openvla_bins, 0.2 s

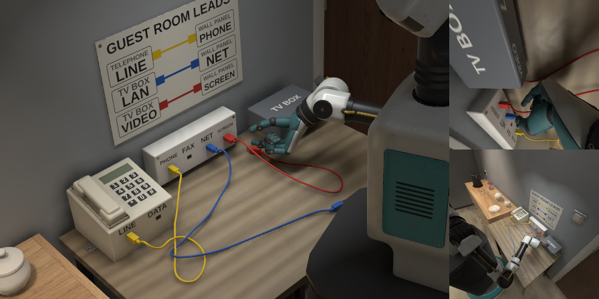R 76 -32 1764, -98 8 20, 18 81 55, 11, tips 15 28 124, 15 65 125, 6 43 74, -9 40 66, -22 39 59. Base. Camera 1070, -7 -82 -57

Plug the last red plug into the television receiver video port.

132 122 119 152 123 105 31 128 128 128 128 128 128 128 128 128 128 128 128 128 128 128 128 128 128
